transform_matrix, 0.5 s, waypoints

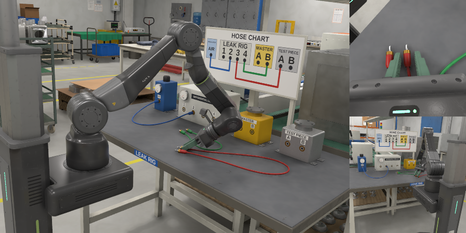R 475 -61 16, -42 66 -62, 84 53 0, 27. Base. Camera -491 -1040 549, 65 71 -28, 75 -66 5
matrix: -0.329 0.845 -0.422 0.475 0.522 0.535 0.665 -0.061 0.787 -0.001 -0.617 0.016; gripper: 0.027
base: 0.000 0.000 0.000

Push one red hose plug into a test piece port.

matrix: -0.334 0.846 -0.415 0.476 0.521 0.533 0.667 -0.061 0.785 0.007 -0.619 0.020; gripper: 0.000
base: 0.001 0.000 -0.001
